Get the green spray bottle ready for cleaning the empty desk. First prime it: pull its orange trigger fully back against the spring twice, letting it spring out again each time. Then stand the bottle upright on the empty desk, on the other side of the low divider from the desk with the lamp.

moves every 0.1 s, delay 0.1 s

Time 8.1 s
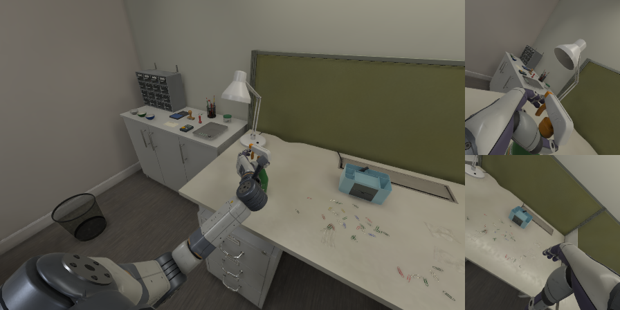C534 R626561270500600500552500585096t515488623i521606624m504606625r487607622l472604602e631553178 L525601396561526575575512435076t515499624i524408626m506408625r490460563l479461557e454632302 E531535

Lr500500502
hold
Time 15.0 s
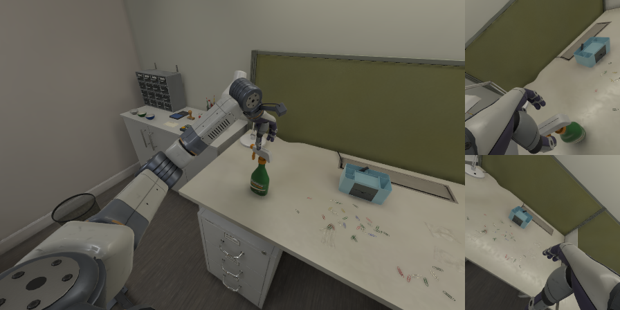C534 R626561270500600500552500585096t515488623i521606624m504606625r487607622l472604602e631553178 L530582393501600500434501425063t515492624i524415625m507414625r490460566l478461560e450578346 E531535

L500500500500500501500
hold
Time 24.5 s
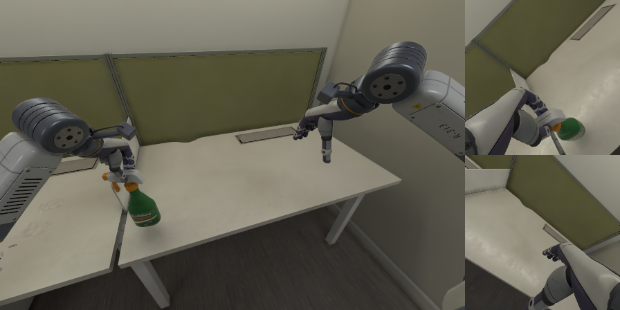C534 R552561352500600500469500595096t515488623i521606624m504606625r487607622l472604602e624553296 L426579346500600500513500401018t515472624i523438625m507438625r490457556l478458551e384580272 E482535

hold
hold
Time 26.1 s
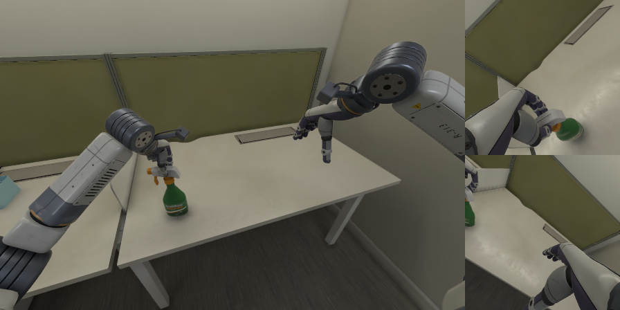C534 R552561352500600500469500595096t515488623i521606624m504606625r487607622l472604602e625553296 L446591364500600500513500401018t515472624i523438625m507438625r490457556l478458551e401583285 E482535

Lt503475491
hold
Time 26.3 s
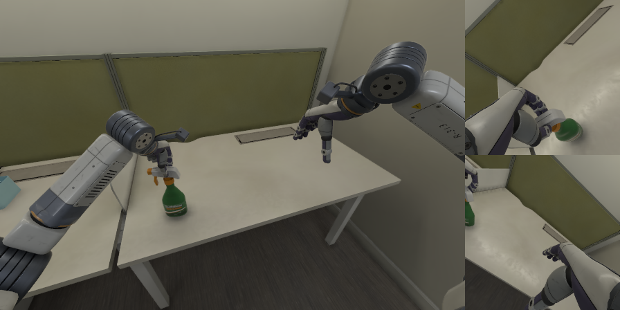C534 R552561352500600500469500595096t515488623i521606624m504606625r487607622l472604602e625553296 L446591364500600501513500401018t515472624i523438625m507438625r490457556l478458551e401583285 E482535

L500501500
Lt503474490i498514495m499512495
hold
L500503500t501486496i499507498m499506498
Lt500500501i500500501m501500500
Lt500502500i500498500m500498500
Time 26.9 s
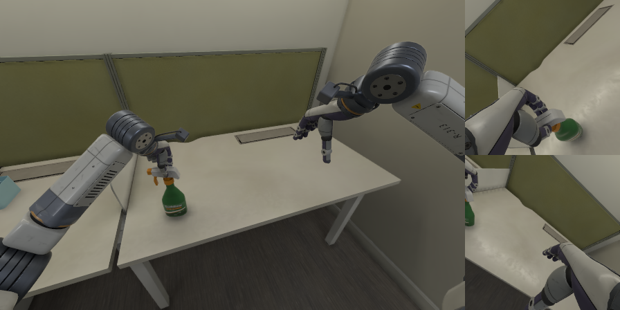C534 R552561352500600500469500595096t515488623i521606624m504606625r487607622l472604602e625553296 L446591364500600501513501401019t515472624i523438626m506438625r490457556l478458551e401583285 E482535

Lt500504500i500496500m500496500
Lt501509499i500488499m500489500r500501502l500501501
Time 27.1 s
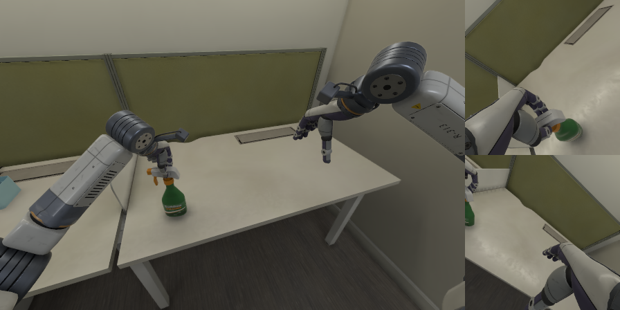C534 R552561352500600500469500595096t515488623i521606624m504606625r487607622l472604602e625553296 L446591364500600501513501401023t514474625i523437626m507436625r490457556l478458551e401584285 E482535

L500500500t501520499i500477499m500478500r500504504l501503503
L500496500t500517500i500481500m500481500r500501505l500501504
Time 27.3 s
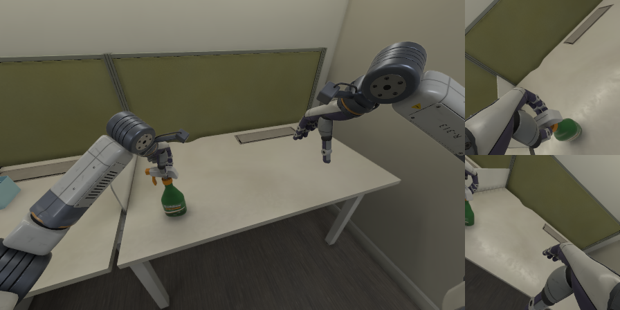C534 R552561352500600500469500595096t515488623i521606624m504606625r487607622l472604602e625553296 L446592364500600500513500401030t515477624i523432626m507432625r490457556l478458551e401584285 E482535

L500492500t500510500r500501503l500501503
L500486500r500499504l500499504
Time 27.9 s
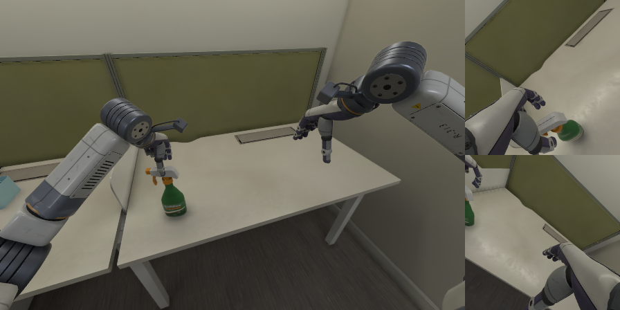C534 R552561352500600500469500595096t515488623i521606624m504606625r487607622l472604602e625553296 L446580364500600500513500401065t515494624i523413626m507413625r490459564l478459558e402576289 E482535

L503454477r500501501e488462501
L504462470r500501501l501501501e480461494
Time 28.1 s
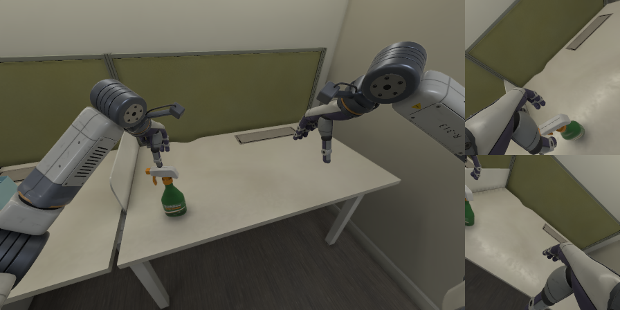C534 R552561352500600500469500595096t515488623i521606624m504606625r487607622l472604602e625553296 L447573362500600500513500401065t515494624i523413626m507413625r490459565l478460558e402573289 E482535

L504472467e480466491
L503485474e484477491
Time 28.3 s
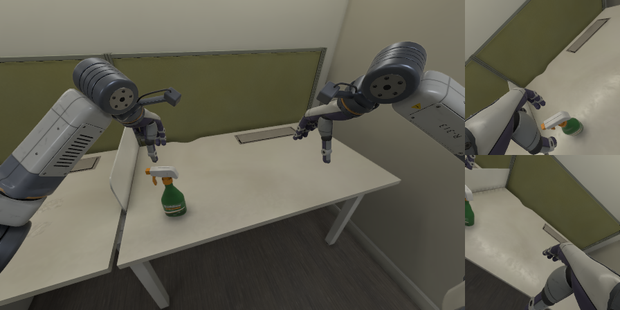C534 R552561352500600500469500595096t515488623i521606624m504606625r487607622l472604602e625553296 L448563354500600501513501401065t515494624i523413626m507413625r490460565l478460559e396562288 E482535

L501494487e492487495
Ll500500501
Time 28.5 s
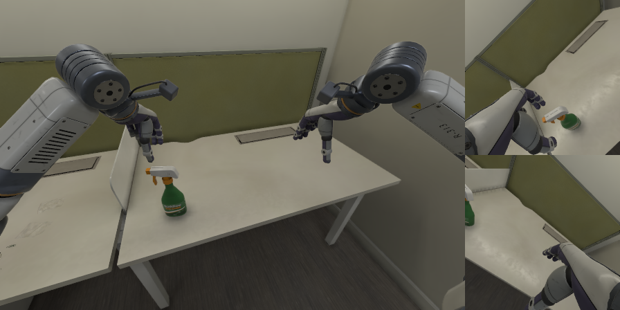C534 R552561352500600500469500595096t515488623i521606624m504606625r487607622l472604602e625553296 L448561349500600501513501401065t515494624i523413626m507413625r490460566l479461559e394558286 E482535

L500500501
hold
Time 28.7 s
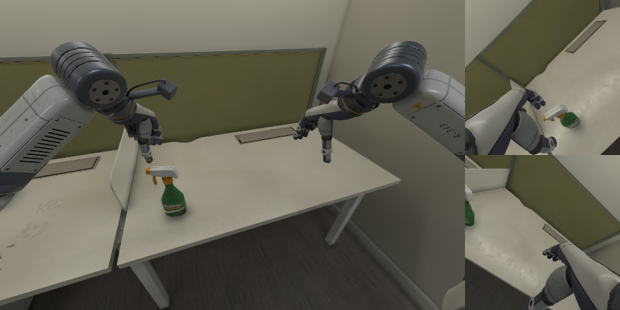C534 R552561352500600500469500595096t515488623i521606624m504606625r487607622l472604602e625553296 L448561349500600500513500401065t515494624i523413626m507413625r490460566l479461559e393558286 E482535

hold
hold
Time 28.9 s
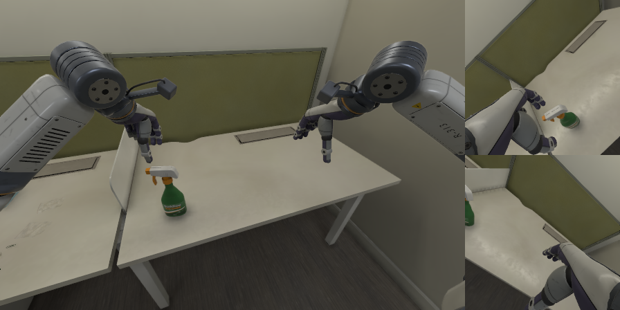C534 R552561352500600500469500595096t515488623i521606624m504606625r487607622l472604602e625553296 L448560349500600500513500401065t515494624i523413626m507413625r490460566l478461560e394558286 E482535

hold
hold
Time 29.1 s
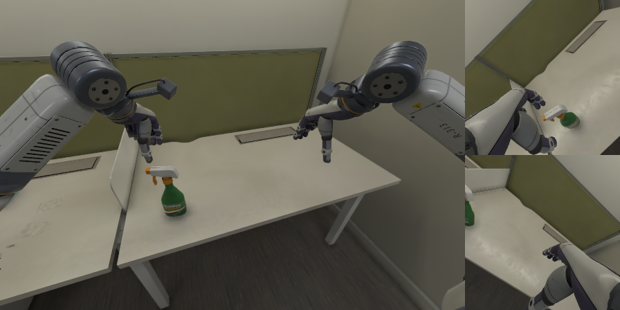C534 R552561352500600500469500595096t515488623i521606624m504606625r487607622l472604602e625553296 L448560349500600500513500401065t515494624i523413626m507413625r490460566l478461560e394558286 E482535

hold
hold
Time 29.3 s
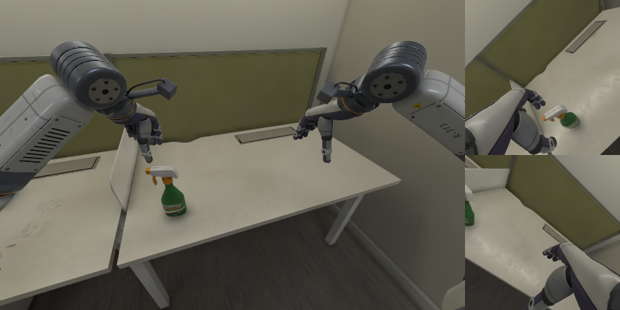C534 R552561352500600500469500595096t515488623i521606624m504606625r487607622l472604602e625553296 L448561349500600500513500401065t515494624i523413626m507413625r490460566l478461560e394558286 E482535

hold
hold
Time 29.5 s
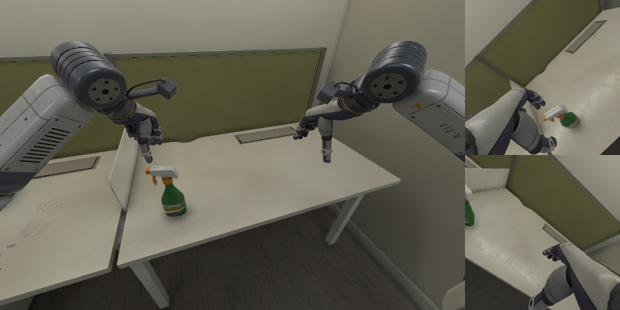C534 R552561352500600500469500595096t515488623i521606624m504606625r487607622l472604602e625553296 L448560349500600500513500401065t515494624i523413626m507413625r490460566l478461560e394558286 E482535

hold
hold
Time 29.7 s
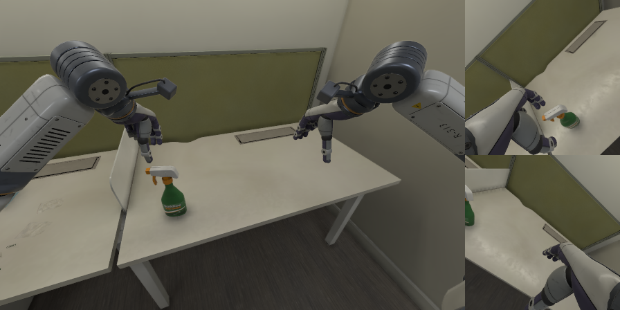C534 R552561352500600500469500595096t515488623i521606624m504606625r487607622l472604602e625553296 L448561349500600500513500401065t515494624i523413626m507413625r490460566l478461560e394558286 E482535

done
